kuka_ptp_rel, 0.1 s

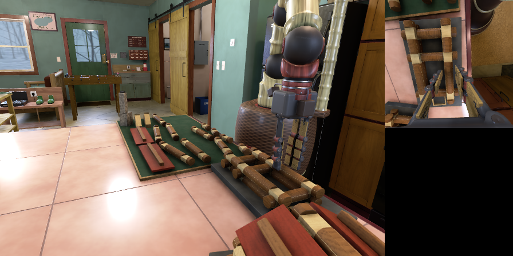R joints -31 18 30 89 0 43 -36, 534 302 80, 0 0 -100, -92 40 0, 36. Torso joints 293. Camera 1075 524 331, -66 -69 -30, -73 68 1

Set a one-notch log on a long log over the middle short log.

PTP_REL {A1 0.92, A2 -2.13, A3 0.28, A4 1.97, A5 -0.05, A6 -0.14, A7 2.89}
GRIP(66.1)
